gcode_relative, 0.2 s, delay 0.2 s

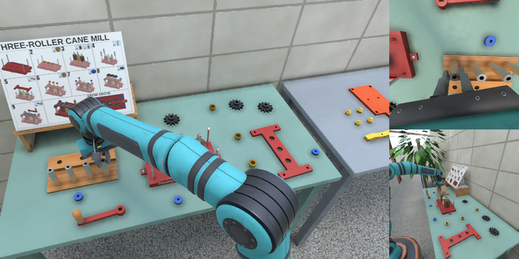R 764 127 85, 0 0 -100, 17 98 0, 24. Camera 127 289 869, 51 -47 -72, -65 -76 4

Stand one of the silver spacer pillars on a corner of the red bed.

G91 G1 X0.9 Y-0.3 Z13.7 A0.0 B0.0 C0.0 S0.0
